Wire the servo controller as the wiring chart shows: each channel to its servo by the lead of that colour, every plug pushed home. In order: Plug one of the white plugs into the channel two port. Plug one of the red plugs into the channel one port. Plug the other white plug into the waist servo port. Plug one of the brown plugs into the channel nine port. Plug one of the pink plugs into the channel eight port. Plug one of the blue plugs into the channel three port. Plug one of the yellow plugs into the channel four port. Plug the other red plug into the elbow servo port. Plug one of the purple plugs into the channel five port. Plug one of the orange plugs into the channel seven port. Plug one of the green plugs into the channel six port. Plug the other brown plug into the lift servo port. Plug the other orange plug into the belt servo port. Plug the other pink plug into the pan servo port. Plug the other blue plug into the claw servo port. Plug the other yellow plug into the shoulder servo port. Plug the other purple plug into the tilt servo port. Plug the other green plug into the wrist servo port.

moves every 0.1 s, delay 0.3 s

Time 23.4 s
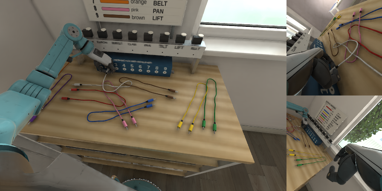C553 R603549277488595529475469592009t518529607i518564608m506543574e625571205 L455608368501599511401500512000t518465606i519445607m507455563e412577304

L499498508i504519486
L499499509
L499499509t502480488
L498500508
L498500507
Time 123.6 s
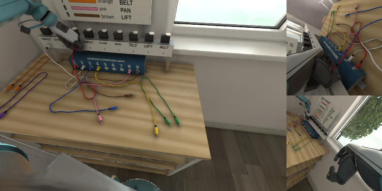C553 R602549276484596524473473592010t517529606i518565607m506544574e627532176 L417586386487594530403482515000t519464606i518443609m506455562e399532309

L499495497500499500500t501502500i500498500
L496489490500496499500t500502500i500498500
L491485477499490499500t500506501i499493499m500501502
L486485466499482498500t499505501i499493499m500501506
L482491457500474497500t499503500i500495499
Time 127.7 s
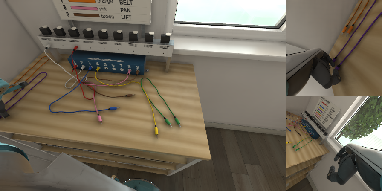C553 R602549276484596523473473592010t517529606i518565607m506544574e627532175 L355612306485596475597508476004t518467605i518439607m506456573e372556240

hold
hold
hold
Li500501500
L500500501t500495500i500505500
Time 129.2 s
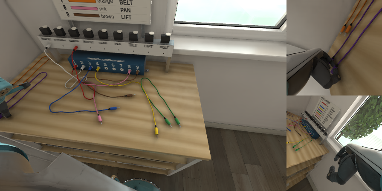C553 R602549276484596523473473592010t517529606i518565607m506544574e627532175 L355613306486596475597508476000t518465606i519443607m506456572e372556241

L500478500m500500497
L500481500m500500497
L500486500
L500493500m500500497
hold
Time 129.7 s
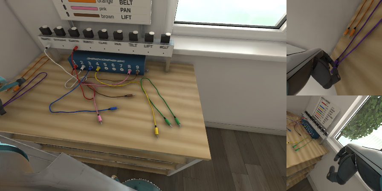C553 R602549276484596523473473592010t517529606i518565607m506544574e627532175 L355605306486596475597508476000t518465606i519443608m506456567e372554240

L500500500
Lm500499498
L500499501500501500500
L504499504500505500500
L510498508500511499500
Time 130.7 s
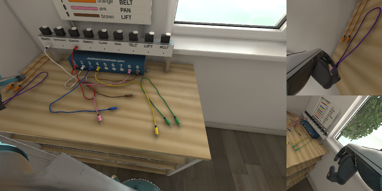C553 R602549276484596523473473592010t517529606i518565607m506544574e627532175 L362601312482596480587506451001t518465606i519443608m506455562e371552240

L531493525499533497500t501494497i501507497e500500502
L531492526499533497500t501492496i501508496e498499506
L531492525498533497500t501491496i502509495
L531493525498533497500t501490495i502510494
L531493525498533497500t501489494i502511493
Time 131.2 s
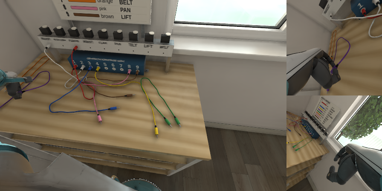C553 R602549276484596523473473592010t517529606i518565607m506544574e627532175 L378597326477597490544501410001t518465606i518443608m506455562e371550242

L532493525498533498500t501488494i502512493e499496519
L533494523497533498500t502487493e499497522
L535497519497533499500e500496523
L537499514497533499500
L539501511497533500500
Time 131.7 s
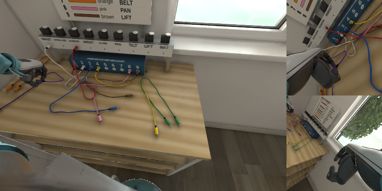C553 R602549276484596523473473592010t517529606i518565607m506544574e627532175 L395594340477597499484495401000t518464606i524444608m506455562e370547252

L541502510497533500500i496511493
L541502509497533500500t503490495i495510494
L541503508497533501500t503491496i497510494
L542503508498533501500t503489495
L542502508498532501500t502488494i502511493
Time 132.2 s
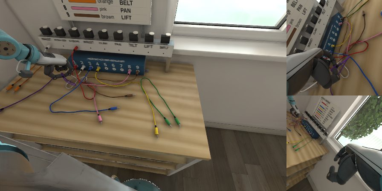C553 R602550276485596523473473592010t517529606i518565607m506544574e627532175 L417594347479598507430490429000t517464606i518444608m506455562e372542267

L541502508498532502500t502487493i502512492
L541503508498533503500i503512492
L538504509498531502500
L534507511499526502500
L525512515500518501500
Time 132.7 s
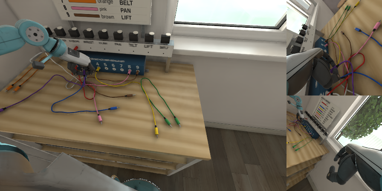C553 R602549276485596523473473592010t517529606i518565607m506544574e627532175 L437596351482597514404486476000t518464606i521444608m506455562e378538283

L515517518500511501500e522498525
L508519520500505500500
L504519521
L502516516500500500500
L501510510
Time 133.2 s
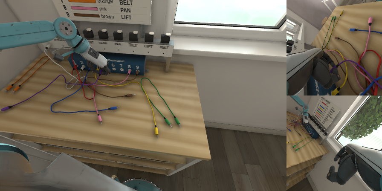C553 R602549276484596523473473592010t517529606i518565607m506544574e627532175 L451602360485597518402483512000t518464606i518444608m506455562e392535303

L501505505t502490495i502511494
L500502502t502494497i502507496
Lt501495498i501506497
hold
hold
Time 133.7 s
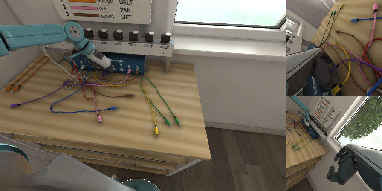C553 R602549276484596523473473592010t517529606i518565607m506544574e627532175 L451607365485597518402483512000t519464606i518444608m506455562e396537307

hold
hold
hold
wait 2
L499501501
L499502502
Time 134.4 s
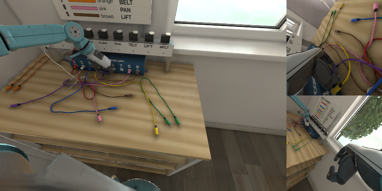C553 R602549276484596523473473592010t517529606i518565607m506544574e627532175 L451607365485597518402483512000t519465606i518444609m506455562e396537307

L500502504
L500501504
L500500504
L500500504
L501500504502501500500
L500500503503501500500
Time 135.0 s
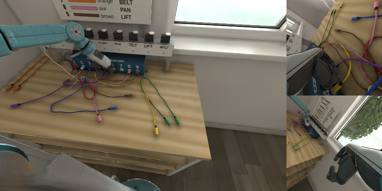C553 R602549276484596523473473592010t517529606i518565607m506544574e627532175 L451608367485597518402483512000t519465606i518444609m506455562e397537308

L500500502503501500500
hold
Lt501493497i502507496
Lt501492496i502509495
Lt501490495i502510494
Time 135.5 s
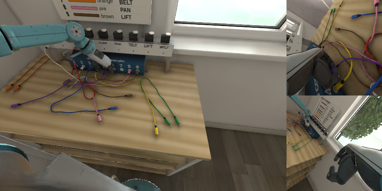C553 R602549276484596523473473592010t517529606i518565607m506544574e627532175 L451608368485597521402482513000t519465606i518444609m506455562e397537308

L500500501t500494497i500506496
L500500501501500499500t500492496i501508495
L500499501506502499500t501487494i502512492m500500501
L500497501510504499500t502483491i504516489
L500497502508503499500t502482489i503518487
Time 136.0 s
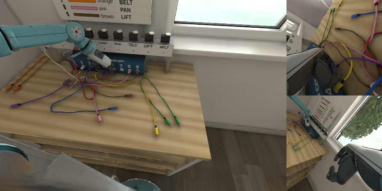C553 R602549276484596523473473592010t517529606i518565607m506544574e627532175 L451608368486597522402483513000t519465606i518444608m506455562e397538308

L500498504504501499500t501484490i501516488
L500499507t502482489i504518487m500500499
L499499507t502480487i504520485
L499498508
L499498510
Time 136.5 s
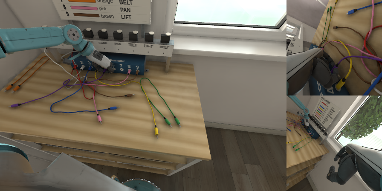C553 R602549276484596523473473592010t517529606i518565607m506544574e627532175 L451607370488594532403482515000t519464606i519444608m506455563e395538305

L499499510
L499499508
hold
hold
L499500503501500500500t501485492i503516490
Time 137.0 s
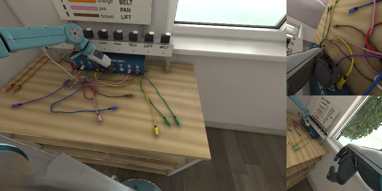C553 R602549276484596524473473592010t517529606i518565607m506544574e627532176 L451608372488594532403482515000t520464606i519443608m506455562e396538307

L500500500500500500500t500495498i501506497
Lt500501500i500499500
L499499500t500501500
L498494497500499500500t501502500i500498500
L495488491500496500500t501503501i500498500
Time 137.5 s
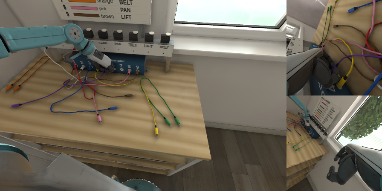C553 R602549276484596523473473592010t517529606i518565607m506544574e627532175 L451607371488594532403482515000t519465606i519443609m506455562e396538306

L486481482500489499500t500506500i499493499m500500502
L476479474499482498500t499504500i499493499m500501506
L467481470499475498500t498503500i499496499m500502507
L462486470500469498500m500501507
L461490476500466497500m500500506
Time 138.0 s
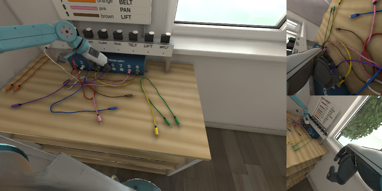C553 R602549276484596523473473592010t517529606i518565607m506544574e627532175 L446600364484594530401483500009t520470606i518436608m506456564e387537297

L461494483500466497500t499500500
L461497491500466497500m500500503
Re501500500 L462499495501466497500e490509472
L462501497502466498500
L462501497502466498500
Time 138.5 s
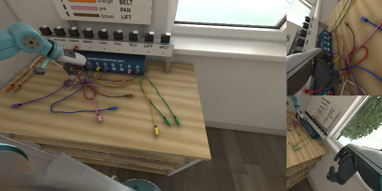C553 R602549276484596523473473592010t517529606i518565607m506544574e627532175 L425595352474595518418488444010t518471606i518435608m506457573e374540275

L462501496502466498500
L462500497502466499500
L462500497502466499500e499504490
L462500497503466499500e500505492
L462499496503466500500e500503495
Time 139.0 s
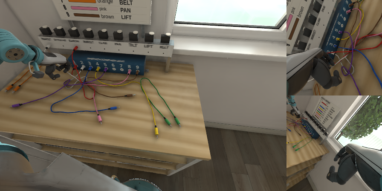C553 R602549276484596523473473592010t517529606i518565607m506544574e627532176 L404596350471596504466493406010t518471606i518435608m506457574e371543264

L462499496503466501500e501501499
L462500496503466501500e502500503
L462501496502466501500e501500505
L462500496502466501500e502499509
L463501496502466502500
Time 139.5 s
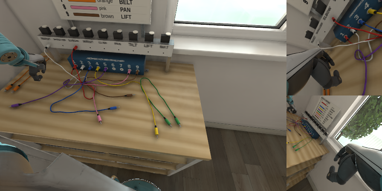C553 R602549276484596523473473592010t517529606i518565607m506544574e627532176 L385595347473596492522498403010t518471606i518435608m506457574e371544262

L463500497502466503500
L463500496502466503500
L464502496502467503500
L465505495501468503500
L468510495501471502500
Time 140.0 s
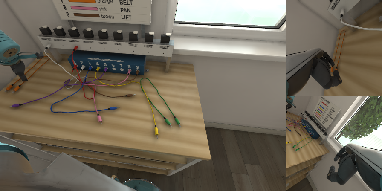C553 R602549276484596523473473592010t517529606i518565607m506544574e627532175 L363596344480596480580504440010t518471606i518435608m506457574e372543268

L473514495501475502500
L481514497501483502500
L489511498500490502500
L494506499500495501500
hold
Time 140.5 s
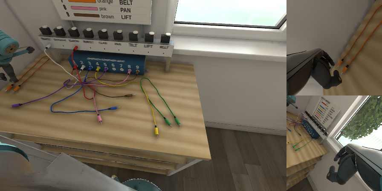C553 R602549276484596523473473592010t517529606i518565607m506544574e627532175 L348601341488596474599508485010t518471606i518435608m506457574e375540278

L500501500
hold
hold
hold
L500506501499502497500t500499500i500501500
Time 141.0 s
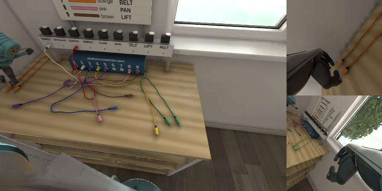C553 R602549276484596523473473592010t517529606i518565607m506544574e627532176 L347603341489596474599509489010t518471606i518435608m506457574e376540280

L501512502499504495500t500495498i500505498m500500499
L501517503499505494500t500499500i500501500m500499500
L502518503500505495500t501495498i501505498m500500498
L503515502500501497500t500501501i500500501m500500501
L504510500500498499500t500499500i500502500m499500500
L505506500500495500500t500502501i500499501m500500501
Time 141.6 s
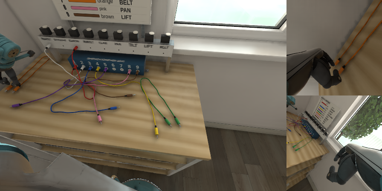C553 R602549276484596523473473592010t517529606i518565607m506544574e627532176 L347608342494596473599501483006t518468606i518437607m507457573e377540281

L506503499500494500500
L505503499500496500500
L502503499500498500500
hold
hold
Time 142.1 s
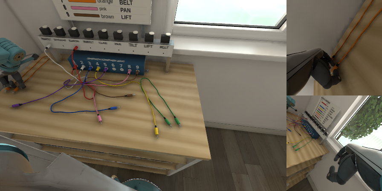C553 R602549276484596523473473592010t517529606i518565607m506544574e627532176 L350612342497596472599500489006t518468606i518438607m506457574e378540284

hold
hold
hold
L500501500t499495500i500504500
hold
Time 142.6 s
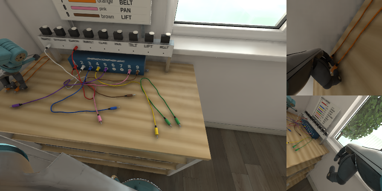C553 R602549276484596523473473592010t517529606i518565607m506544574e627532176 L350613342497596472600500490006t518468606i518438607m507457574e378540284

Li500505500
Lt500499500i500502500
Lt501498498i501504498m500500499
Lt502493495i502508495m500500497
Lt501490493i502511493
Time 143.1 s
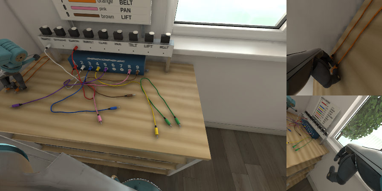C553 R602549276484596523473473592010t517529606i518565607m506544574e627532176 L350613342497596472600500490000t517464606i518441608m507457574e378540284

Lt501490494m500500497
Lt501488494i502512494m500500497
Lm500500497
Lm500500497
Lm500500497
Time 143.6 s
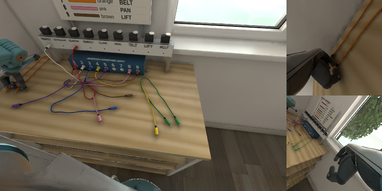C553 R602549276484596523473473592010t517529606i518565607m506544574e627532176 L350613342497596472600500490000t518465606i518442607m507457570e378540284

hold
Lm500500497
L500497500
L500492500
L500485500m500499499
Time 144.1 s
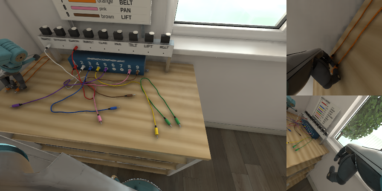C553 R602549276484596523473473592010t517529606i518565607m506544574e627532176 L350613342497596472600500490000t518465606i518443608m507457565e378540284

L500479500
L500479500
L500483500
L500490500
L500496500
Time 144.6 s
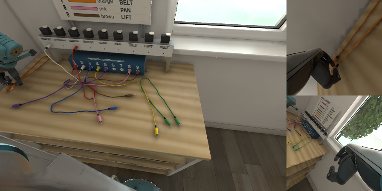C553 R602549276484596523473473592010t517529606i518565607m506544574e627532176 L350605342497596473600500490001t518465606i519443608m507456563e377540281

hold
hold
L507499499500505500500
L515498498501511500500
L526496495501520501500e492508477
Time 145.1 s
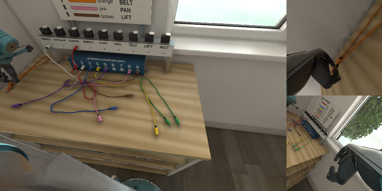C553 R602549276484596523473473592010t517529606i518565607m506544574e627532176 L350602342497596472600500490001t518465606i519443608m507456563e377540281

L535494493501527501500e490510470
L541493493501532500500e491511469
L544493492502534500500
L545493491502534500500
L545493491501534500500
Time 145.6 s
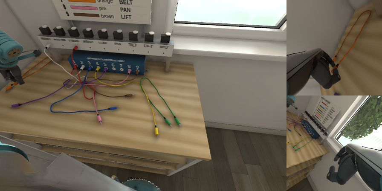C553 R602549276484596523473473592010t517529606i518565607m506544574e627532176 L365600340486596478588502453001t518465606i519443608m507456563e372543269

L545493492501534499500
L544493492501535499500e498506476
L544493491501535498500
L545493492501535498500
L545494494501534498500
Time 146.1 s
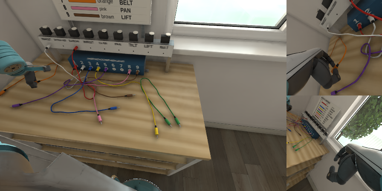C553 R602549276484596523473473592010t517529606i518565607m506544574e627532176 L388596336476597493542505410001t518465606i519443608m507456563e370546255

L545496497501534498500e499500492
L545498503501535498500e500500502
L546501508501535498500e500497512
L546502512500535498500e500493521
L546503513500535497500e503492529
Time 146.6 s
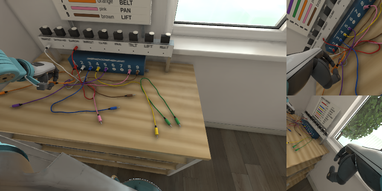C553 R602549276484596523473473592010t517529606i518565607m506544574e627532176 L412593335479597511481506402001t518465606i519443608m507456563e370546250

L546503514500535497500e503492534
L546502514500535497500
L546502514500535497500
L546502514500534498500
L546503513499534498500
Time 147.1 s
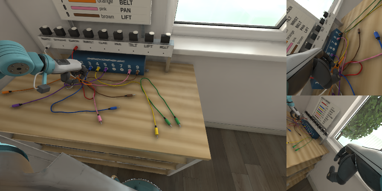C553 R602549276485596523473473592010t517529606i518565607m506544574e627532176 L438594342493598520426508434001t518465606i519443608m507456563e372542266

L546503513499534498500
L543504514499533498500
L539505515499529498500
L530510517500521498500
L520516520500513499500
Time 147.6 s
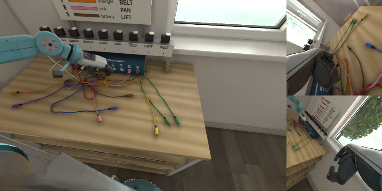C553 R602549276485596523473473592010t517529606i518565607m506544574e627532176 L462596349509598518401511489001t518465606i519443608m507456563e383537293

L510520522500506500500e524504522
L505520522
L502515517501500500500
L501511511
L501505506
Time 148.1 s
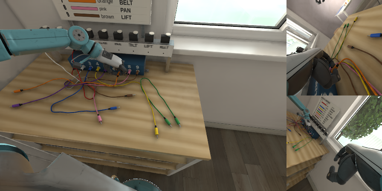C553 R602549276485596523473473592010t517529606i518565607m506544574e627532176 L472604360514598514401512512001t518465606i519443608m507456563e398540308

hold
hold
L499500500
hold
hold
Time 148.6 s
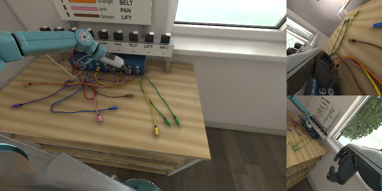C553 R602549276484596523473473592010t517529606i518565607m506544574e627532176 L473607363514598515401512512001t518465606i519443608m507456563e400541310

L500500502
L500500505
L500500505
L501500505
L501500504502500499500
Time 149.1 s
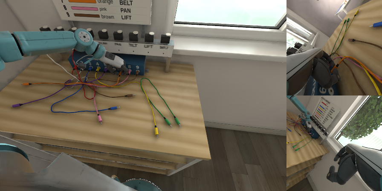C553 R602549276484596523473473592010t517529606i518565607m506544574e627532176 L472607364514598515401512512001t518465606i519443608m507456563e400541310

L500501503504500499500
hold
L500500502502500500500
hold
hold
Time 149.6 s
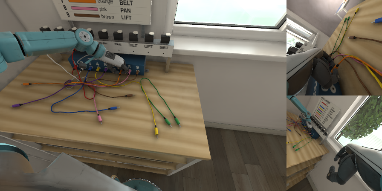C553 R602549276484596523473473592010t517529606i518565607m506544574e627532176 L473607366514597518401512512001t517465606i519443608m507456563e401542310

hold
L499500501507501499500t502482490i503516489
L499500501512501498500t502480488i504518487m500499499
L499500502510501498500t502479487i504519486
L500499504505500499500
L500499507
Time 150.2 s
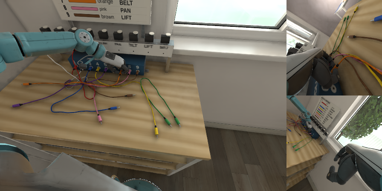C553 R602550276484596523473473592010t517529606i518565607m506544574e627532176 L472607366515596525402512514000t518465606i519443608m507456563e398542308

L499499508
L499499509
L499499510
L499499510
L498500508
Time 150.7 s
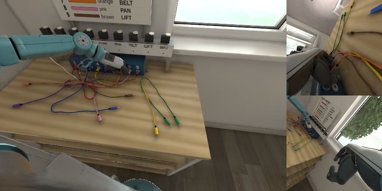C553 R602549276484596524473473592010t517529606i518565607m506544574e627532176 L473608368516594531402512515001t518464606i519442608m507455562e398543308

L498500507
hold
hold
hold
L499500503t501489494i502511494
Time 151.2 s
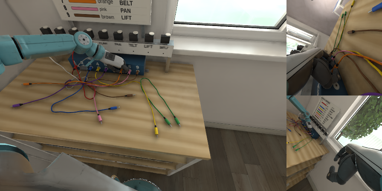C553 R602549276484596524473473592010t517529606i518565607m506544574e627532176 L473608370517594531402512516001t519464606i519442608m507455562e399543309

L500500500500500500500t499500500i500501500
Lt500501500i500499500
L500499499t499502500i499498500
L500494496500501500500t500503500i499497499
L500488490500503500500t500503500i499497500
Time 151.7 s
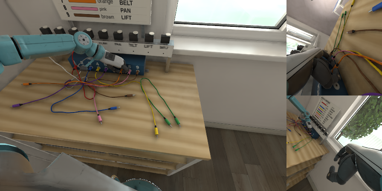C553 R602549276484596523473473592010t517529606i518565607m506544574e627532176 L473607369517593532402512516001t518465606i519442608m507455562e399543308

L501482481499509500500t500505501i499495500m500501504e493490495
L503479473499517500500t499504500m500502507
L507481466499524501500m500501508
L509487463499529501500m500501507
L512490465499532501500m500500505
